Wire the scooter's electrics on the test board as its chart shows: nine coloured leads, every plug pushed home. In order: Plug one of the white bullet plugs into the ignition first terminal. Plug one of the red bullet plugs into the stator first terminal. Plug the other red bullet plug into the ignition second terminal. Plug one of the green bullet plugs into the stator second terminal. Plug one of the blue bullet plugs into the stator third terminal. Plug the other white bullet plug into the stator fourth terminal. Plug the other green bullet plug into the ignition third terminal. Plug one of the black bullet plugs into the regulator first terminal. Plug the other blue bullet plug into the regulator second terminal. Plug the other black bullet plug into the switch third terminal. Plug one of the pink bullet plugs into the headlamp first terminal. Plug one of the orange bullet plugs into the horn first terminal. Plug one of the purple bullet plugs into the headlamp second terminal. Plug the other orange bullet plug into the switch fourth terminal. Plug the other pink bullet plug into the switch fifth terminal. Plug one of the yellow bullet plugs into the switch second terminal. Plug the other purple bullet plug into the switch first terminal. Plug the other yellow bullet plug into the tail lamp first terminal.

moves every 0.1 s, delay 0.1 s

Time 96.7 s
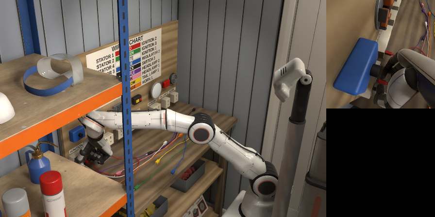C527 R419743595446584493553541574007t522548654i525588657m509564589r486561579l468560572e543681569

Rt500499500m500499505r500498503l501498503
Rt501498500m500498510r500495505l501499505
Rm500498512r500497509l501498506
Rt502502500i501497500m500500512r500499512l501497510
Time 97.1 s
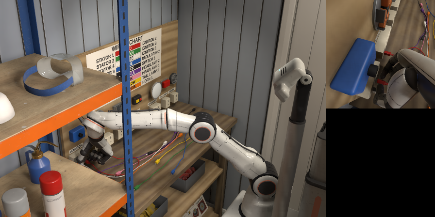C527 R419742595445583494554540574007t523547654i525588657m509562594r486558582l469558575e544680568

Rt501505500i500495500
Ri501495500
Rt500503500i500495500m500500501
Rt500502500i500499499
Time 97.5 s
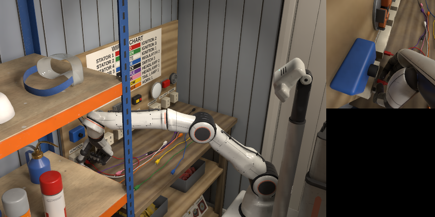C527 R419742595445583494554540574002t524550654i525585657m509562605r486557594l469555584e544680568

Rt500502500
Rt500503500
Rt500503500
Rt500499500
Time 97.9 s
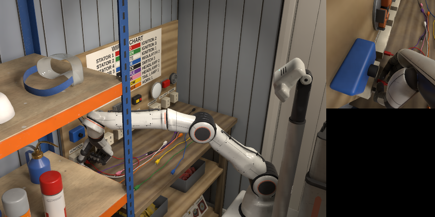C527 R419742595445583494554540574000t524553655i525584656m509562606r486557594l469555585e544680568

Rt501505497i501493497m500500498r500500498l501500498
Rt502512494i503487494m500499495r500500496l501501496
Rt503517491i504483491r500500496
Rt502514493i503486493m500500495r500500496l501501496
